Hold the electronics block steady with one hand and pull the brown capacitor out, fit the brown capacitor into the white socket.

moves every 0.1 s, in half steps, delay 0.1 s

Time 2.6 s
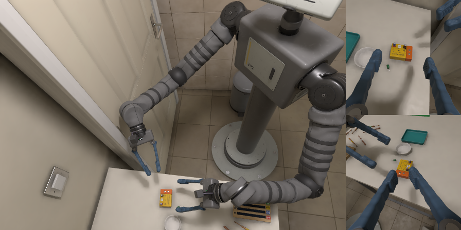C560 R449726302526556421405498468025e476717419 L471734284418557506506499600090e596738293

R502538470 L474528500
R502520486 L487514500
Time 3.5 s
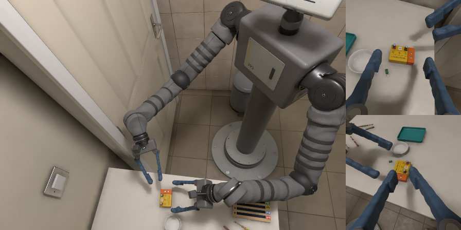C560 R449731298524556421404500471025e478719416 L467738284418557505506500600090e593739295

R511526466 L470540501
R511528463 L469542499
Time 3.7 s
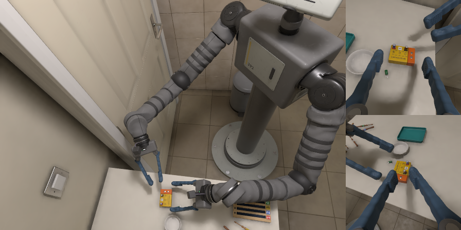C560 R450732296524556421404500471025e479718414 L465741284418557505506500600084e592740296

R513528462 L467544501
R512526464 L472542500
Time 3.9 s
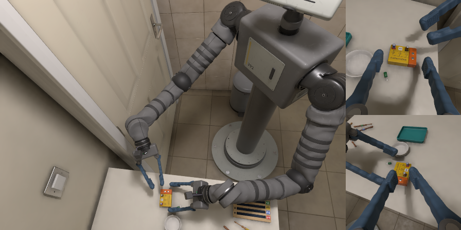C560 R451735292524556421404500470025e480718411 L462744284418557505506500600084e590741298

R508518475 L480530501
R504510489
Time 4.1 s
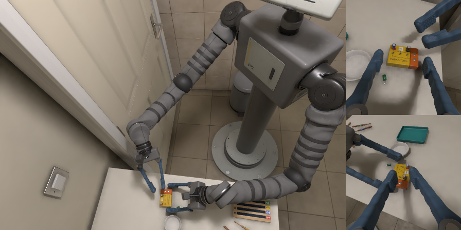C560 R452737289524556421404500470025e481717409 L460748284418557505506500600084e589742299

R500504497
L500500500500498500474
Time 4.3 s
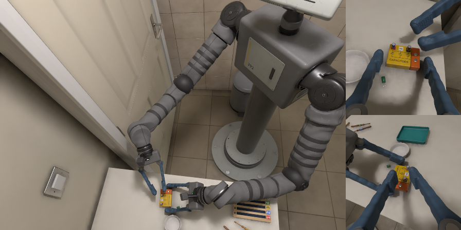C560 R452738289524556421404500471025e482717409 L459749284418557505506500600084e588742299

hold
hold
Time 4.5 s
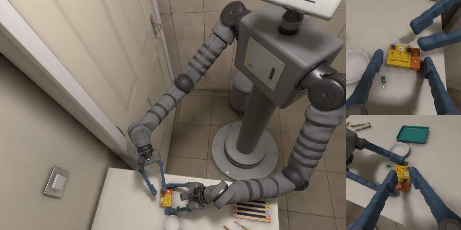C560 R452738288524556421404500471025e482717409 L459749284418557505505500600084e588742300

hold
hold
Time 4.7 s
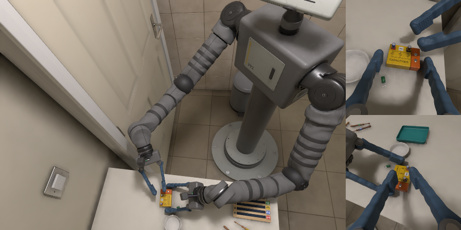C560 R452738288524556421404500471025e482717409 L459749284418557504505500600082e588742300

hold
hold
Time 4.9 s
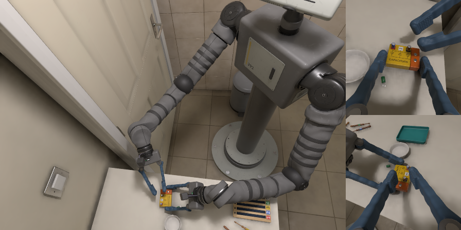C560 R452738288524556421404500471025e482717409 L459749284418557504505500600069e588742300

hold
hold
L500502500
L500504500
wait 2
R502512490502502499491
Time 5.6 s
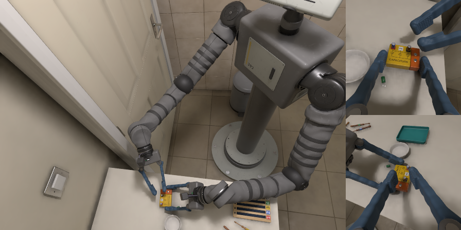C560 R452738288524556421404500471025e482717409 L459749284418557504505500600069e588742300

R505522481
R507530474e520498474
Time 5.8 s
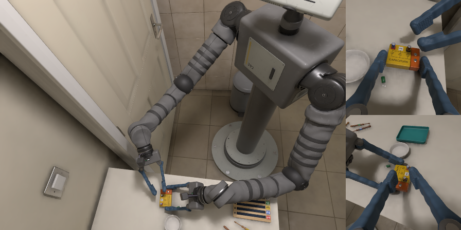C560 R452739288524556421404500471025e482717408 L459749284418557504505500600069e588742300

R505532478
R503526485
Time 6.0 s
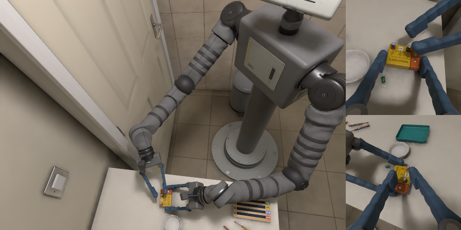C560 R453742285524556421404501471016e484716405 L459749284418557504505500600069e588742300

R501520492
R500512497
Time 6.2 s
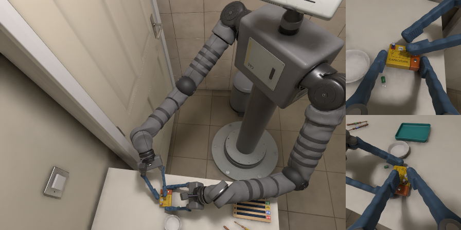C560 R453744284524556421404500471016e485716404 L459749284418557504505500600069e588742300

hold
hold
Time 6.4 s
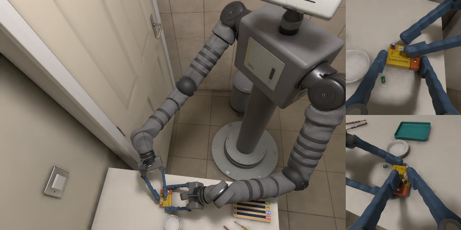C560 R453745284524556421404500472016e485717404 L459749284418557504505500600069e588742300

R500500500500500500484
hold
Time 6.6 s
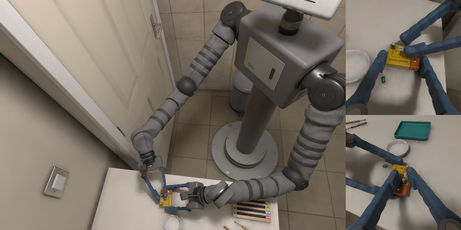C560 R453745284524556421404500472016e485717404 L459749284418557504505500600069e588742300

hold
hold
